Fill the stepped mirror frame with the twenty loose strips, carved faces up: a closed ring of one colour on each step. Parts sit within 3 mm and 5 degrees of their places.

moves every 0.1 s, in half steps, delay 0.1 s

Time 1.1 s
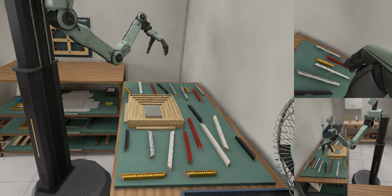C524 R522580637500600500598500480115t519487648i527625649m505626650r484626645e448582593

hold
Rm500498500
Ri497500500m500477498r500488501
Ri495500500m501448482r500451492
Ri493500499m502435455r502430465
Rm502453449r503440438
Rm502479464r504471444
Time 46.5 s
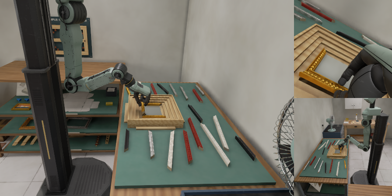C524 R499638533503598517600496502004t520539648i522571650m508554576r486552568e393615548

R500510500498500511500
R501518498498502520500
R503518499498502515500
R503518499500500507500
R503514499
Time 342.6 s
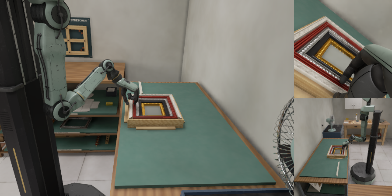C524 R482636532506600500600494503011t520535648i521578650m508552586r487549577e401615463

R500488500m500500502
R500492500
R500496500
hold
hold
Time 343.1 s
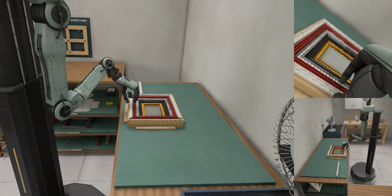C524 R482633532506600500600494503011t520535648i521578650m508552589r487548579e402615464

R500498507
R502496520
R506494548
R509494578502500501500
R511496602502498501500
R511498614502498501500
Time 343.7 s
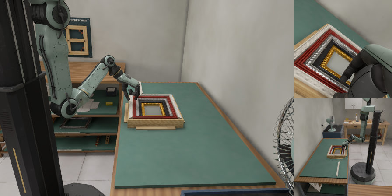C524 R483632542506600501600494503011t520535648i521578650m508552589r487548579e408616472

R512496619503498502500
R512496619
R512496619504498500500
R511496621506496501500
R511498621
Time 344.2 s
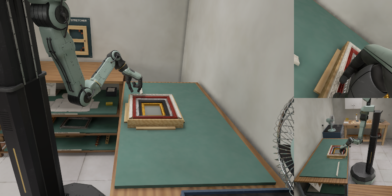C524 R486631575505600502600495504011t520535648i521578650m508552589r487548579e419611497

R512498619504498500500
R512496619504498500500
R512496619504498500500
R512498612506498501500
R511498602
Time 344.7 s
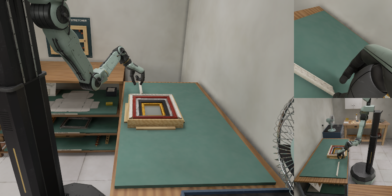C524 R489630608504600505600496506011t520535648i521578650m508552589r487548579e427598522

R510498592504498500500
R509498582504496500500
R508500575
R508510563
R507520551504500500500
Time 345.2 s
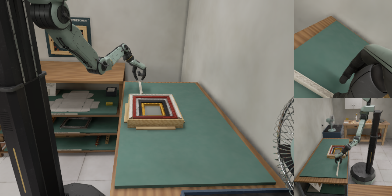C524 R491630635502600507600497508011t520535648i521578650m508552589r487548579e432577545

R505528538
R504524521
R502518504
hold
R501502498
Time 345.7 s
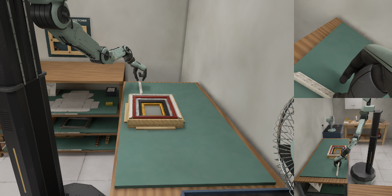C524 R492636642502600508600497508011t520535648i521578650m508552589r487548579e433570550

hold
hold
R502514492
R502526485
R503534479
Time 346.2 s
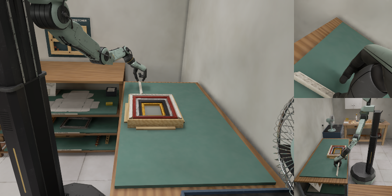C524 R492637642502600509600497508011t520535648i521578650m508552589r487548579e433571549

R504534477501498498500
R505532480
R503530488500500500500
R501522494
R499516497
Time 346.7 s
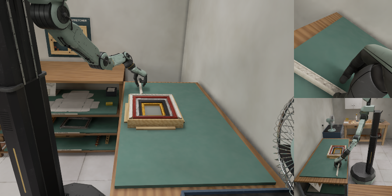C524 R493646637503600509600497509011t520535648i521578650m508552589r487548579e433577545

hold
hold
hold
hold
Rt500503500i500498500
Rt500504500i500497500
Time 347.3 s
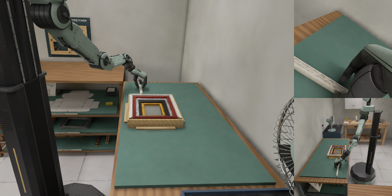C524 R493648636503600509600497509011t520535648i521578650m508552589r487548579e433577545

Ri500497500
R500498500t500504500i500496500
hold
Rt499503500i500496500m500500501
Rt500502499i500497499
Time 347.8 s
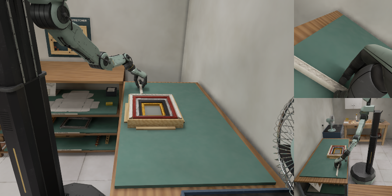C524 R493648636502600509600497509005t520539649i521574650m508552589r487548579e433576545

Rt501509497i502491497m500500497r500500498
Rt502516495i503485495r500500496
Rt502517495m500500496
Ri502485495m500500496r500500496
Rm500500496r500500497
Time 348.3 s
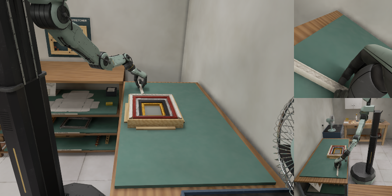C524 R493648636502600509600497509002t520541648i522572650m508552586r487548576e433576545

Ri502484495m500500496r500500497
Rm500500496r500501497
hold
R500496500m500500496r500501497
R500484500e500486500
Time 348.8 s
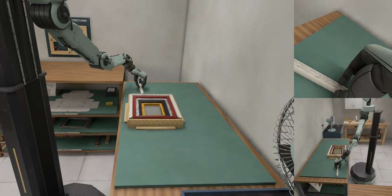C524 R493648636502600509600497509002t520541648i522572650m508552580r487549571e433576545

R500470500m500501497r500501497e500468500
R500454500e498460499
R498448499e499462497
R498452499m500501499r499502499e499462497
R500460500e500460500
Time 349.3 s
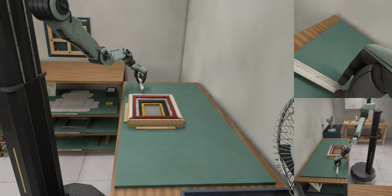C524 R493637637502600509600497509003t520541648i522572650m508554576r487550568e433569544

R500462500e500462500
R500462500e500462500
R500462500e500460500
R501462498e500460500
R501466498e502458501
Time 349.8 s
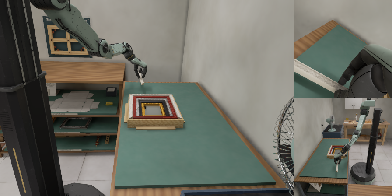C524 R493627637503600509600497509003t520541648i522572650m508554576r486552567e433558544

R500480500e501464503
Re501482503
hold
hold
Rt503516495
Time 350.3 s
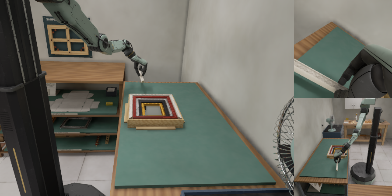C524 R493623637503600509600497509003t520541648i522572650m508554576r486552567e433551545

hold
R500498496
R502498489500496500500
R504500477500492500500
R508502460500488500500
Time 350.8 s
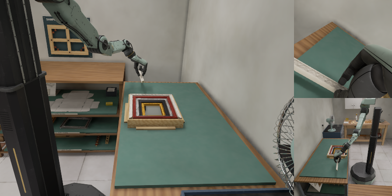C524 R493623635502600509599497511003t520541648i522572650m508554576r486552567e433553543

R509502450500486500500
R510500441500484500500
R511502432500480500500
R513504424500478500500
R517504414500474500500
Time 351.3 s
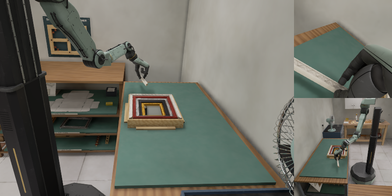C524 R496624619501600509596497527003t520541648i522572650m508554576r486552567e431570526

R520506400500470500500
R520506389500468500500
R521506384500466500500
R521506384500464500500
R521506384500464500500
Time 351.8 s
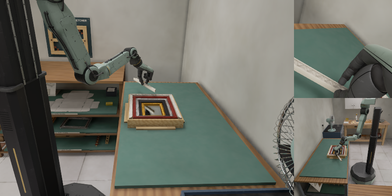C524 R501625590499600509584496554003t520541648i522572650m508554576r486552567e428584500

R521506384500466500500
R521506384500466500500
R522506385499466502500
R521506387497466501500
R520508386497464501500
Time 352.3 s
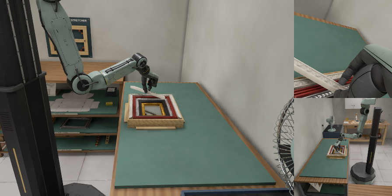C524 R507627558496599509562495578003t520541648i522572650m508554576r486552567e424589481

R522508385499464502500
R522506385499466502500
R521506384497466501500
R521506384497464501500
R522506385497464501500
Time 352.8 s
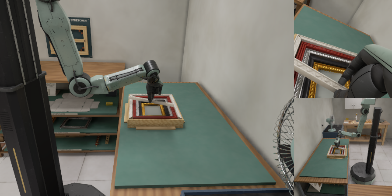C524 R512628526494600508533494594003t520541648i522572650m508554576r486552567e427589474

R522508385497466501500
R523506388498466503500
R520504400498470503500
R515504425497478501500
R508504451496484502500
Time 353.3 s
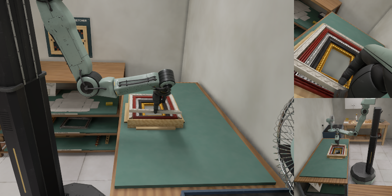C524 R518630497493599507503493600003t520541648i522572650m508554576r486552567e440585468

R504502477496492502500
hold
R500500500497500501500
hold
hold
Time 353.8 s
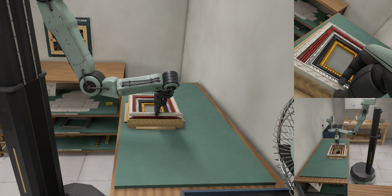C524 R518630492492600505498495600003t520541648i522572650m508554576r486552567e444583466

R498510499491498499500
R497518501485498498500
R498520503487498499500
R499518502493500500500t504516495i502485495
R500516500
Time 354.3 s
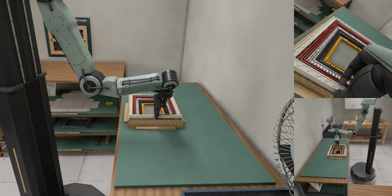C524 R518634492492600496497503600003t520541648i522572650m508554576r486552567e443584467

R499512502
R501508503
R501504503
R499504506
R499504509
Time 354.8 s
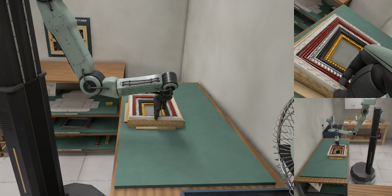C524 R518636493492600496497504600003t521541648i521572650m508554576r486552567e443584468

R499504509
R499504506
R500502504504500500500
R501502503510500499500
R503504499512500500500
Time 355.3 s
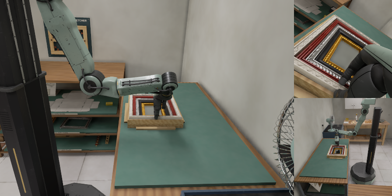C524 R518636495492600498497502600003t521541648i521572650m508554576r486552567e443584468

R502502497511500502500
R499498497509500501500
R497500498507502500500
R495500497
hold
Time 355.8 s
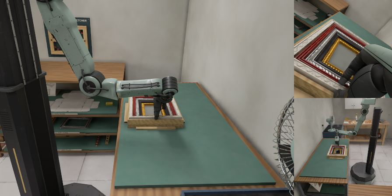C524 R518637494492599506497493600003t520541648i521572650m508554576r486552567e443584466

hold
R503500499
hold
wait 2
Rt501508498i501492498
Rt501500500i500499500
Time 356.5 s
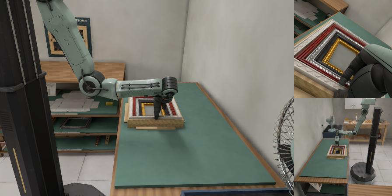C524 R518636494492599506497493600003t520541648i521572650m508554576r486552567e443584466

Rt500499500i500501500
hold
Rt500499500i500501500
hold
Rt500496500i499504500
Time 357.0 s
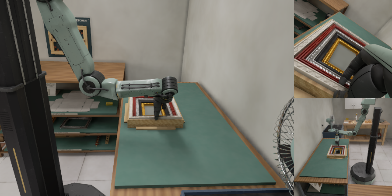C524 R518636494492599506497493600007t520538649i521574650m508554576r486552567e443584466

Rt500496500m500500502r500499502
Rt500496500m500498505r500499506
Ri500502500m500498509r500499506
Rm500499505r500499506
Rm500498505r501499506
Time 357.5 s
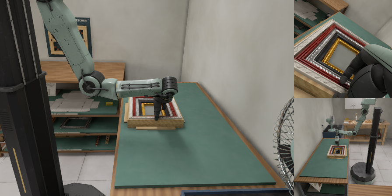C524 R518636494492599506497493600012t520534648i520579650m509552582r486551573e443584466

Rm499499504r501498505
R500496500r500498504
R500492500m500500503
R500486500m500501502
R500484500m500501502r500500501
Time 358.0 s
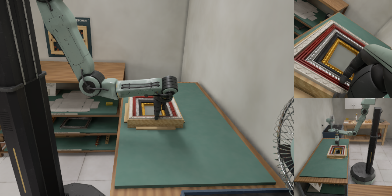C524 R518635494492599506497493600012t520534648i521579650m508551587r486548579e443584466

R500486500
R500492500m500501501
Rm500501501
hold
hold
R500488500t499496500i499503500
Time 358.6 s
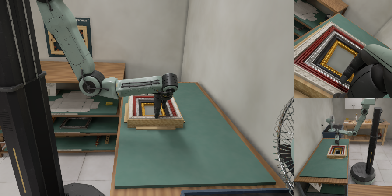C524 R518633494492599506497493600013t520534648i521579650m508552589r486548580e443584466

R498478499t500493500i499506500
R498470499t500490500i499510500
R497468493t500489500i499511500
R491464476506506494500t500489500i500511500
R481458454510512487500
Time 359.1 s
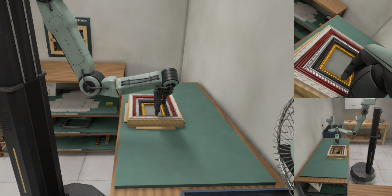C524 R518626493493600507498493600030t519523649i519591650m508553590r486548580e443584466

R471442429514520480500
R462430412518526478500
R459426405517528475500
R461428406515528474500
R464432413514528476500
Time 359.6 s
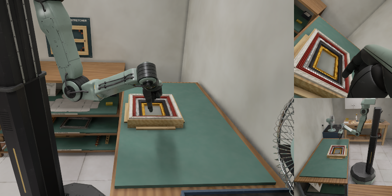C524 R510608472517596520516477596038t519517649i520596650m508553590r486548580e427588461

R470444430511524478500
R477460449508518484500
R489478472
R497492489501502498500
hold
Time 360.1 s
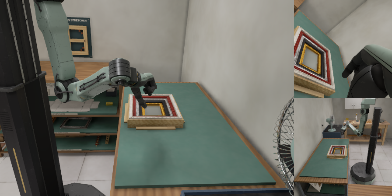C524 R504596458535591524527466590038t519517649i520596650m508553590r486548580e418590460

hold
hold
hold
hold
hold
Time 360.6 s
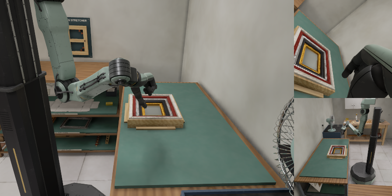C524 R504596457535591524527466590038t519517649i520596650m508553590r486548580e418590460

hold
hold
R500500500
hold
hold
hold
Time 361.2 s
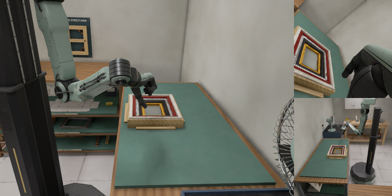C524 R504596457535591524527466590038t519517649i520596650m508553590r486548580e418590460

hold
hold
hold
hold
hold
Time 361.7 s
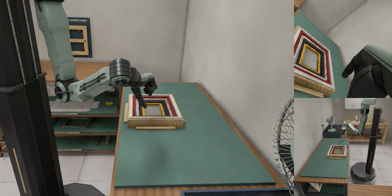C524 R504596457535591524527466590038t519517649i520596650m508553590r486548580e418590460

done
